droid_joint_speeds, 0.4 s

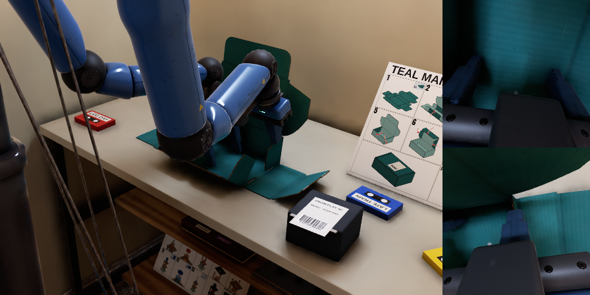R joints -13 9 93 -5 -80 12, 566 -118 94, 39 1 -92, 3 -100 0, 0. L joints -19 18 70 14 -83 -72, 515 10 18, 0 -26 -97, -100 0 0, 94. Torso joints 753. Base. Camera -429 -801 680, 67 58 -46, 66 -75 2

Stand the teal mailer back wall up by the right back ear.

[0.00, -0.02, 0.03, 0.00, -0.01, 0.00, 1.00, -0.02, -0.03, 0.22, -0.02, -0.16, 0.06, 0.00, 0.000, 0.000, 0.000, 0.000]
